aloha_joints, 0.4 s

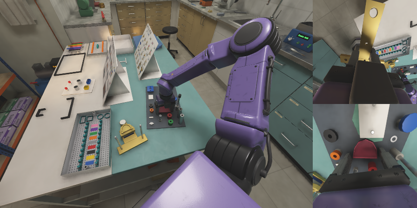R joints 150 45 -2 115 107 50 35, 427 -379 20, 0 0 -100, -41 -91 0, 83. L joints 155 -15 -28 83 54 -98 35, 521 319 316, 0 0 -100, 51 -86 0, 34. Torso joints 736. Base. Head -40 49. Camera 111 -50 600, 51 -42 -75, -64 -77 0
[2.705, -0.258, -0.497, 1.445, 0.942, -1.707, 0.613, 0.36, 2.614, 0.784, -0.033, 2.002, 1.861, 0.878, 0.603, 0.88, 0.736, 0.000, 0.000, 0.000, -0.698, 0.850]

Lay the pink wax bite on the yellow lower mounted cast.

[2.706, -0.258, -0.497, 1.445, 0.943, -1.709, 0.614, 0.27, 2.612, 0.784, -0.032, 2.000, 1.861, 0.876, 0.604, 0.70, 0.736, 0.000, 0.000, 0.000, -0.696, 0.850]
